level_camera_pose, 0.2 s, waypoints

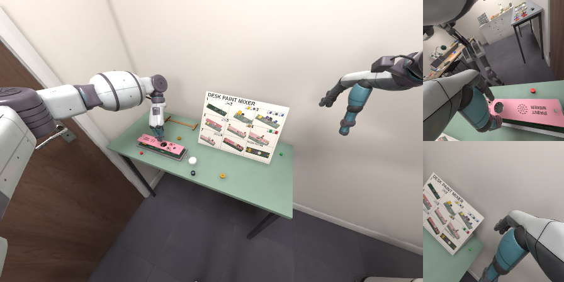R 393 276 366, 0 100 0, 16 0 99, 119, tips 21 -14 152, 30 130 154, 6 130 155. L -274 541 539, -2 100 1, -16 -1 99, 25, tips 22 -26 154, 22 -89 155, 9 -54 93. Base. Head 9 48. Camera 645, 0 74 67, 100 0 0
R598569342500600500516500599119t500500500i500500500m500500500 L432635385498600501484499599025t500500500i500500500m500500500 B500500500 E500500

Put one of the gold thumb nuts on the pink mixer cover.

L434634386498600500453499588019t500497499i500505499m499500500
